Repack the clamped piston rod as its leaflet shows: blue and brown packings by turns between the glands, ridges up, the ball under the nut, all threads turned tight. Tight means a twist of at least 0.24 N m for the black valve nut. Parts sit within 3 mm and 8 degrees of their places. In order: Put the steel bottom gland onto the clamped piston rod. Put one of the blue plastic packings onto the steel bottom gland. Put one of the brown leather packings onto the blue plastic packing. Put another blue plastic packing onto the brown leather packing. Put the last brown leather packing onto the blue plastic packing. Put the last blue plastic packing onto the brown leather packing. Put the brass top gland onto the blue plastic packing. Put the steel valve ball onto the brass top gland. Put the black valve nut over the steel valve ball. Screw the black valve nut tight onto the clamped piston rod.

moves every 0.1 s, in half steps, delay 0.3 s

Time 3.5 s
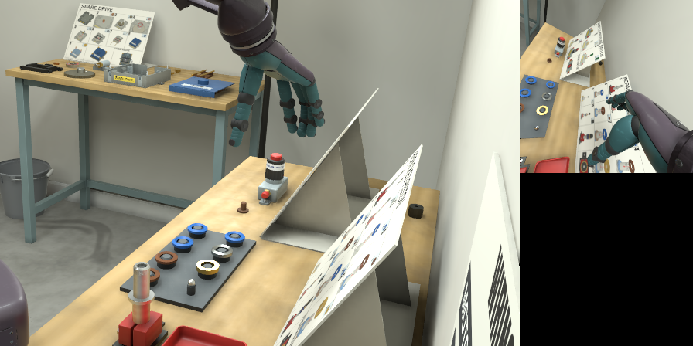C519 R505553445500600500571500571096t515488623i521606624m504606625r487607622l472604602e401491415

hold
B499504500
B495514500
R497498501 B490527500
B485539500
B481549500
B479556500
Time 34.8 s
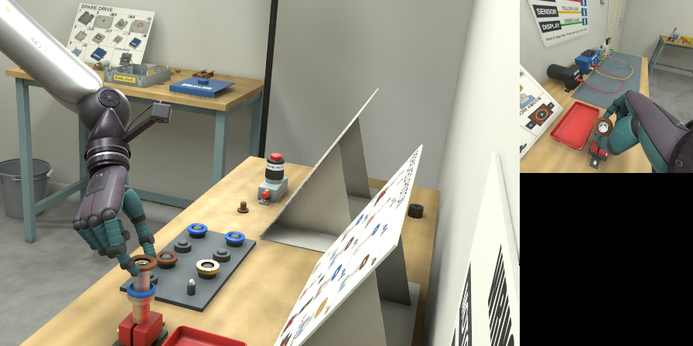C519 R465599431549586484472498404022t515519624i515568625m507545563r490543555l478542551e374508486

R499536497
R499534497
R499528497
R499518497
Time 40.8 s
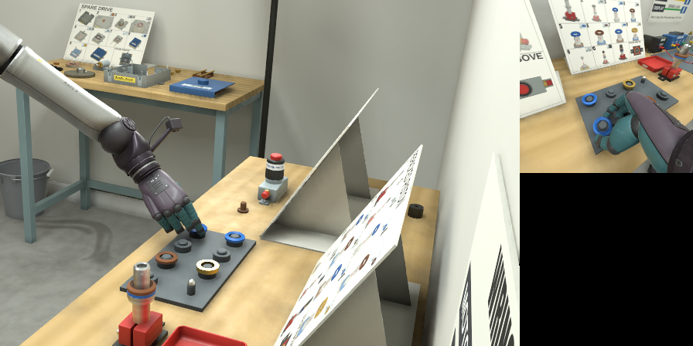C519 R476626518551583523544499410022t515519624i515568625m506543572r490540564l479539558e367532511

R499446488500502500500t501512498m500500497r500500497l500500498e498462475
R497420477500508500500m500500497r500500497l500500498
R493402456500514500500
R490396430500522500500m500500497r500501498l500501498
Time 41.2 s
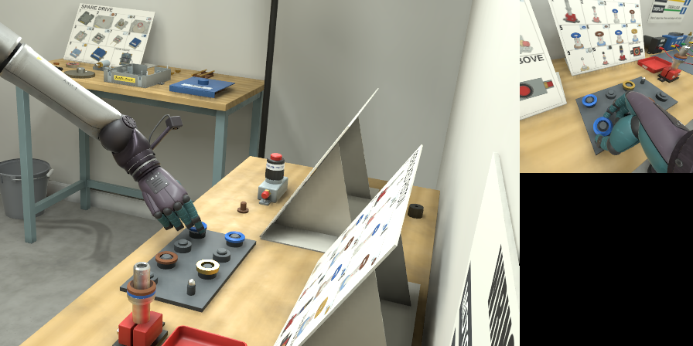C519 R476624518551583523544499410021t515519624i515568626m506543568r490540561l479540555e367532511

R485402406500528500500
R484414388500532500500
R483426376500536500500m500501498r499501499l500501499
R482436369500538500500
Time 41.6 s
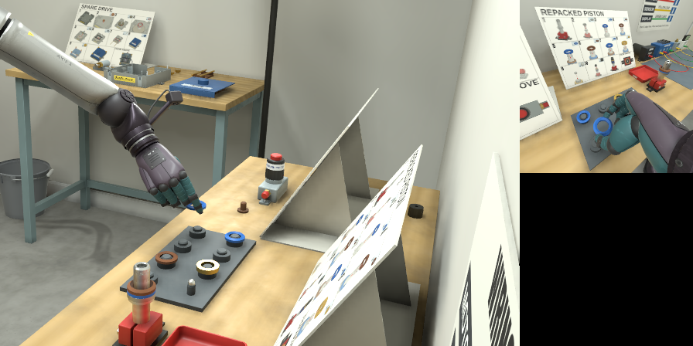C519 R475609510552583519536499407021t515520624i515568626m506543565r491540558l479540552e365522504

R479446364499540502500e495462456
R478454361499540502500r500501499e501466459
R480462358500542500500e505472463
R480470358500540500500
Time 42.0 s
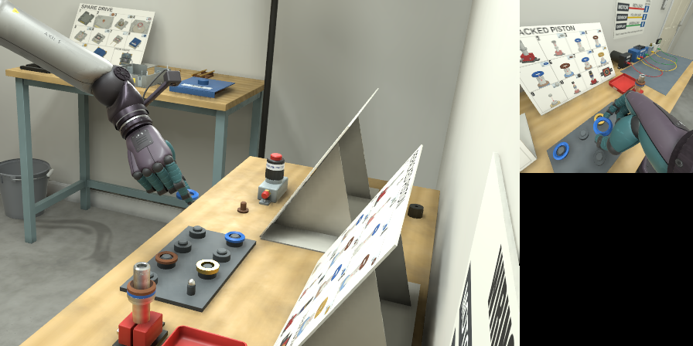C519 R473597491555583509518499402022t515520624i515568626m506544563r490541557l478541551e362514496

R479478355500540500500
R479484355500538500500
R479492355500534500500
R479500359500530500500
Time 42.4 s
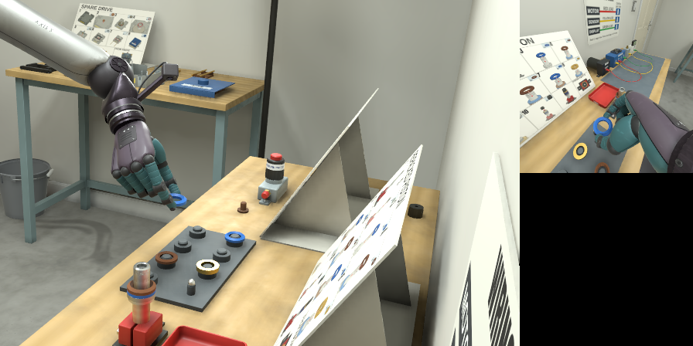C519 R470591468555583497496499400022t515520624i515568626m506544563r490542556l478541551e362509490

R481512371500524500500
R482522389
R487528416498508499500
R490530443
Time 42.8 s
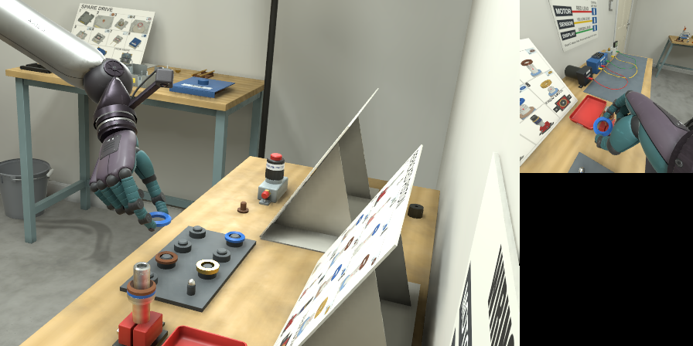C519 R466590445554583487477499403022t515520624i515568626m506544563r490542556l478541551e365507486

R493526466e521506503
R497518483e513502499
Re509500500
hold
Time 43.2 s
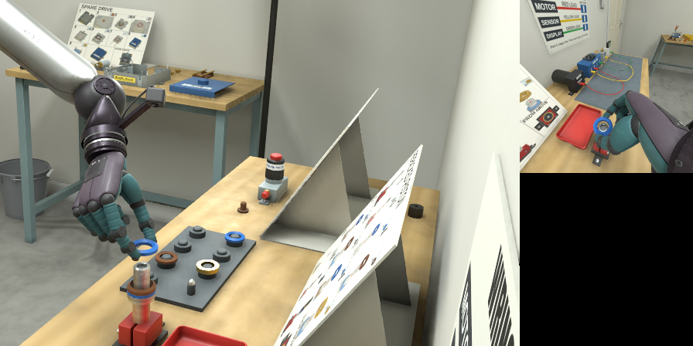C519 R465594432553583483472498404022t515520624i515568626m506544563r490542556l478541551e369507486

hold
hold
hold
R501504498
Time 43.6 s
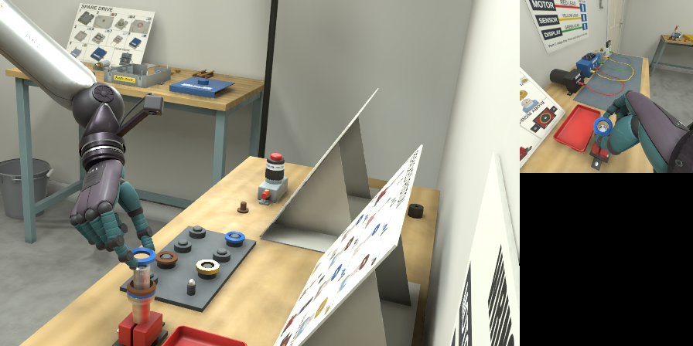C519 R464596431553583483472498404022t515520624i515568626m506544563r490542556l478541551e371507486

R501510498
R501514498
R499516497
R499518497
R499522497
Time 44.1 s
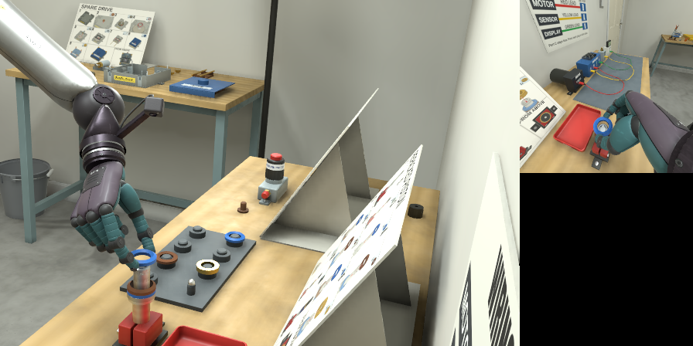C519 R465597431553583483472498404022t515520624i515568626m506544563r490542556l478541551e371508487

R499530497
R499538497
R499540497
R498536499502500501500
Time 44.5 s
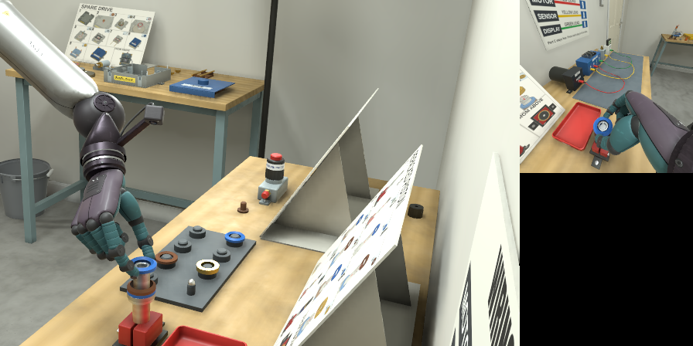C519 R465600431553583483472498404022t515520624i515568626m506544563r490542556l478541551e373509489

R499524497
hold
hold
R498502499
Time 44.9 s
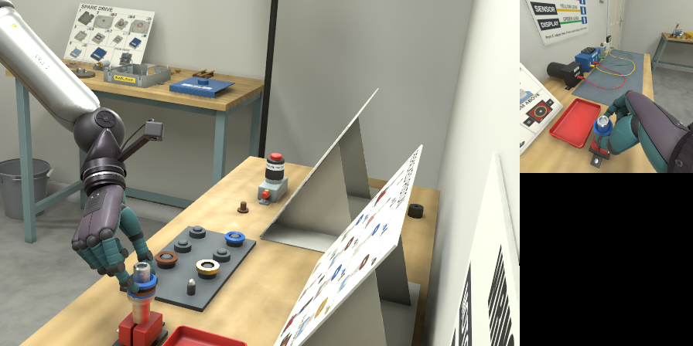C519 R465606431553583483472498404022t515520624i515568626m506544563r490542556l478541551e376513492

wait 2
Rt500505500i500494499
R501496498t499500500i500499500
R500482500t500498500i500502500
R499464502t500496500i500504500
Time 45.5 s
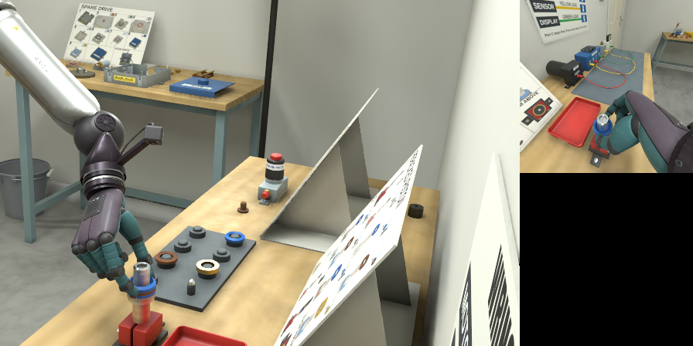C519 R464607431553583484472499404022t515520624i515568626m506544563r490542556l478541551e377513492

R499438513t500490500i500513500m500499503r500499502l500499501
R499418528500496500500t500486500i500521499m500499506l501497503
R500418559500494500500t500491500i500515499m500500507r500499506l500498505e444464464
R502430589499490502500i500507500m500500506r500499504l500499503
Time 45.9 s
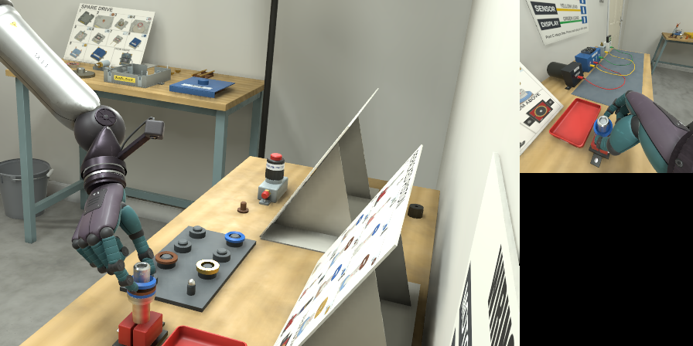C519 R465604431553583484473499404026t515517624i515572626m506544563r490542556l478541551e376512491

R502462615499488502500i500499500m500500506l500500502
R502494628501486503500r500500502l501500502
R503526631501486503500r500500502
R502546628501486503500r500500502
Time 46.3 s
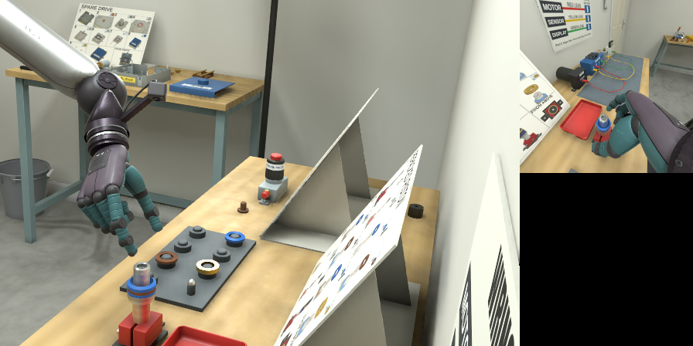C519 R465592441553584485476498403045t515506625i515589626m506544570r490540562l478539555e367507486

R503562622501484503500r500500502l500500502
R501574616501484503500r500500502
R501582606501486503500r500500502l500500502
R501588592501488503500
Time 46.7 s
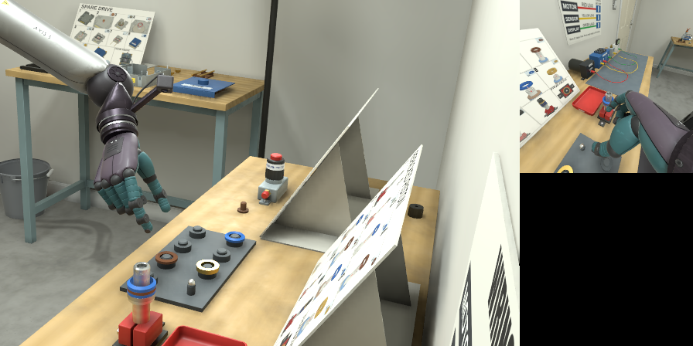C519 R465595462553584489483498401044t515506625i515587625m506543574r490540564l479539557e364509491

R501586572502492501500
R501578553502494501500e520546539
R499564532
R499548517
